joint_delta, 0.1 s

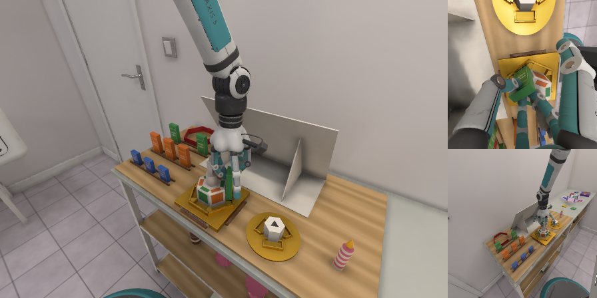R joints 28 50 104 -7 31 -135, 490 -242 121, -9 -2 -100, -40 92 2, 15, tips 0 -17 146, 89 -29 145, 9 12 147, -9 12 147, -89 -29 145. Torso joints 874. Base. Camera 107 -462 497, 71 44 -55, 52 -86 -2

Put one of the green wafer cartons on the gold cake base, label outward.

R499503501503491498485t501510494i500500500m500492497r499495498l500500500
